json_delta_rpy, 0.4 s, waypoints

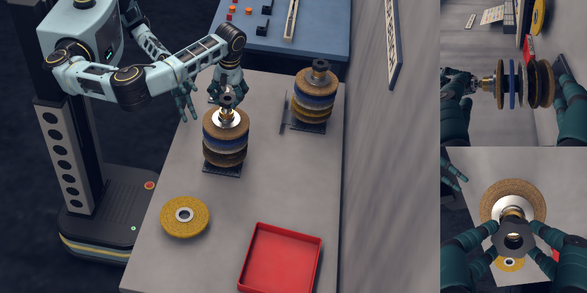R 525 -129 288, 0 0 -100, 99 -17 0, 37, tips 20 -26 130, 19 27 131, -19 25 131, -19 -25 131. L 382 -33 157, 56 -83 -5, -3 4 -100, 112, tips 19 66 131, 19 -66 131, -19 -66 131, -19 66 131. Base. Camera 702 -1257 1291, -12 68 -73, 98 19 2

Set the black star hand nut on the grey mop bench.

{"right": {"position": {"x": 15.3, "y": -133.0, "z": -11.8}, "rotation": {"roll": 0.0, "pitch": -0.2, "yaw": -25.5}, "grip": 0.19, "thumb": {"thumb_x": -1.0, "thumb_y": 27.0, "thumb_z": -10.1}, "index": {"index_x": 1.0, "index_y": -44.0, "index_z": -24.0}, "middle": {"middle_x": 1.0, "middle_y": -42.0, "middle_z": -24.0}, "ring": {"ring_x": 1.0, "ring_y": 41.0, "ring_z": -23.0}}, "left": {"position": {"x": -0.3, "y": -0.6, "z": 0.1}, "thumb": {"thumb_x": 0.0, "thumb_y": 0.1, "thumb_z": 0.0}, "ring": {"ring_x": 0.0, "ring_y": 0.1, "ring_z": -0.1}}, "base": {"forward": 0.0, "left": 0.1, "turn_left": 0.0}}
